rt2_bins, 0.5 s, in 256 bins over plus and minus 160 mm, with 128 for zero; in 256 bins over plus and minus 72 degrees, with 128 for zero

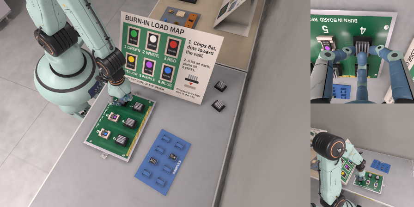R 263 -100 46, 0 -1 -100, 55 84 -1, 20, tips 0 -23 146, 19 12 147, 8 -4 131. Camera 548 -448 790, -18 44 -88, 95 31 -4

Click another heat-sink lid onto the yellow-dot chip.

0 128 128 130 128 128 128 211 128 124 128 132 130 128 128 128 128
